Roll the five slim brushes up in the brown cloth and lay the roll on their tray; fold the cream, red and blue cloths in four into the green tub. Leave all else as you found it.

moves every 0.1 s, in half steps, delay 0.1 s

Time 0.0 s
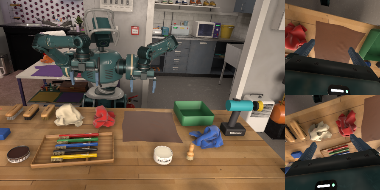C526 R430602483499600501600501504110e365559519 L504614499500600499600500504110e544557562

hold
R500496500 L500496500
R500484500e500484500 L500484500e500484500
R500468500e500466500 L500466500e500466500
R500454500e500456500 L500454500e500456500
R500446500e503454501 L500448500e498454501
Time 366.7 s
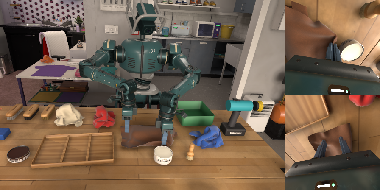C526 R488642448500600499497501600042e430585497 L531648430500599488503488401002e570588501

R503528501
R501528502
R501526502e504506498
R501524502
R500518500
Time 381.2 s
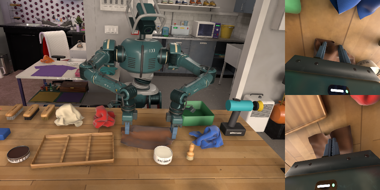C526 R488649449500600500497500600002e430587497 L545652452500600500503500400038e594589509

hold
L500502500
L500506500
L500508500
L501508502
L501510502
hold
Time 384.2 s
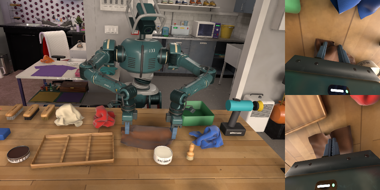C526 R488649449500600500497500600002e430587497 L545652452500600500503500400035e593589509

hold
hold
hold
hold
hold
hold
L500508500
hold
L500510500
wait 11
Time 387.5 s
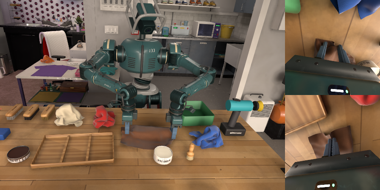C526 R488649449500600500497500600002e430587497 L545652452500600500503500400035e593589509

L500510500
hold
L502510499500500500497
hold
hold
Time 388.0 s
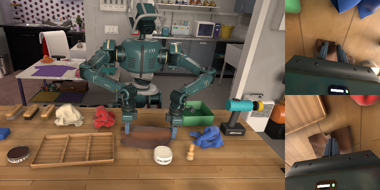C526 R488649449500600500497500600002e430587497 L545652453500600500503500400029e593589509

hold
L502510499500500500496
hold
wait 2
L500510500500500500497
hold
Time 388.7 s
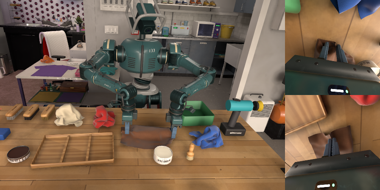C526 R488649449500600500497500600002e430587497 L545652452500600500503500400022e593589509

hold
hold
L502510499500500500497
L502510499500500500497
L502510499500498500497
hold
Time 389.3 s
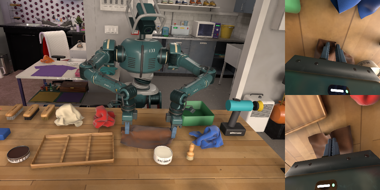C526 R488649449500600500497500600002e430587497 L545652452500600500503500400018e593589509

L503510501500500500497
hold
L501510502500500500497
hold
hold
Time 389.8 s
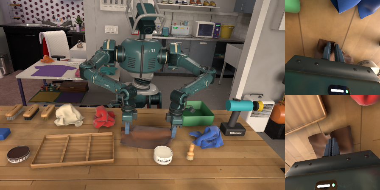C526 R488649449500600500497500600002e430587497 L545652452500600500504500400014e594589509

hold
L501510502502500499496
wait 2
L501512502
L501512502500500500497
L501510502500500500504
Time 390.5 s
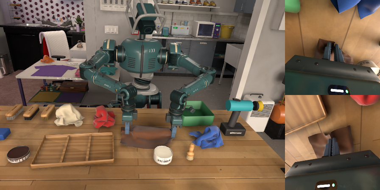C526 R488649449500600500497500600002e430587497 L544652452500600500504500400011e593589509

hold
L502512504
L502512504503500501504
L502510504
L502510504502500499490
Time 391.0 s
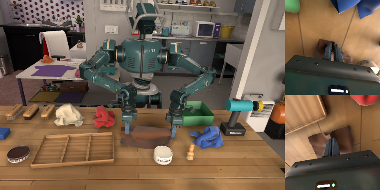C526 R488649449500600500497500600002e430587497 L544652452500600500504500400009e593589509

hold
L502512504
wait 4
L502510504
hold
hold
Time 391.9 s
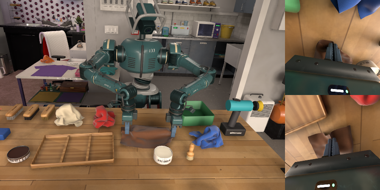C526 R488649449500600500497500600002e430587497 L544652452500600500504500400003e594589509

L502508504
L502504504
R500498500 L501498502
L501494502
R500498500 L501488502500502500500
R500498500 L500486500
R500496500 L500488500
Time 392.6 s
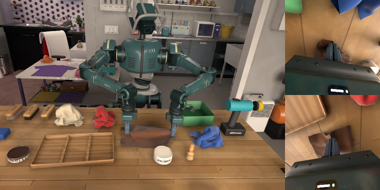C526 R488649449500600500497500600002e430587497 L545651453500600500503500400003e594589509

R501496502499498498500 L500488500
R501496502 L501488502
R501494502500500500500 L499488503
R502492504 L499488503
R502492505 L500488504
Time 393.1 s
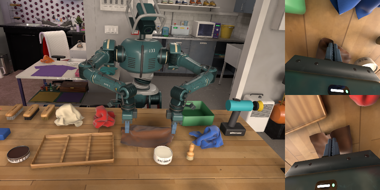C526 R488647449500600500496500600002e429587497 L545648453500600500503500400003e594587509

R500490504 L500490504
R500488504 L500490504
R502488505 L500490504
R501488506 L500490504
R501490506 L500490504
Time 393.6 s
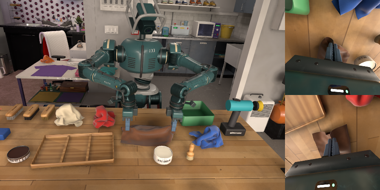C526 R488644451500600500496500600002e429585497 L544645454500600500503500400003e595586510

R501490506 L500490504
R500492504 L499492503
R501494502 L499496503
hold
hold
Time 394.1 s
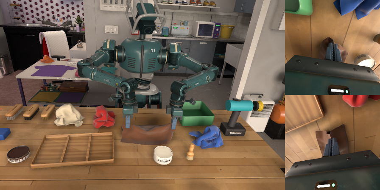C526 R488642452500600500496500600002e428584497 L544642455500600500503500400003e596585510

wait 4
L500498500
hold
hold
L500500500
hold
